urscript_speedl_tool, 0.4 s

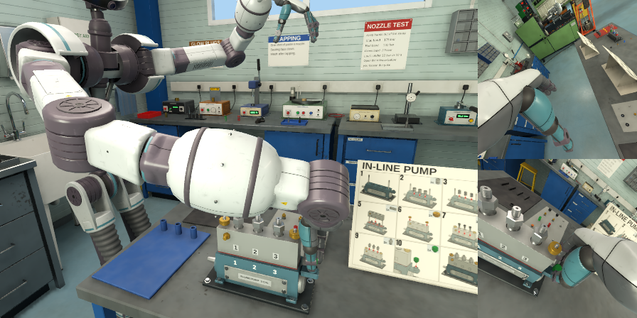R 157 426 547, 0 100 0, 37 0 93, 11, tips 21 41 153, 33 72 154, 9 72 154. L 219 -90 1191, -1 100 0, -99 -1 10, 119, tips 21 14 152, 30 -130 154, 6 -130 154. Base. Camera 540, -1 32 95, 100 3 0

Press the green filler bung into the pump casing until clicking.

speedl(in_tool([0.000, -0.001, 0.035, 0.00, 0.00, 0.00]), a=5) # right
rq_move(255) # right
set_thumb([0.003, 0.010, -0.003]) # right
set_index([-0.001, -0.003, -0.001]) # right
set_middle([0.000, -0.004, -0.001]) # right
speedl(in_tool([0.000, 0.000, 0.000, 0.00, 0.00, 0.00]), a=5) # left
rq_move(0) # left
set_thumb([0.000, 0.000, 0.000]) # left
set_index([0.000, 0.000, 0.000]) # left
set_middle([0.000, 0.000, 0.000]) # left
set_base([0.000, 0.000, 0.000])
